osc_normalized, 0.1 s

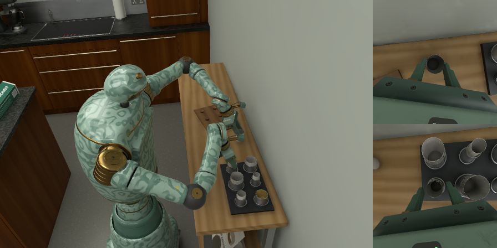R 508 35 74, 34 13 -93, 35 -94 0, 55. L 550 271 59, 48 -9 -87, -18 -98 0, 42. Base. Camera 453 -898 1028, -12 78 -62, 99 10 -6

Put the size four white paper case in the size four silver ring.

[0.002, 0.006, 0.003, 0.000, 0.000, 0.000, -0.01, 0.001, 0.000, 0.012, 0.000, 0.000, 0.000, 0.28, 0.000, 0.000, 0.000]
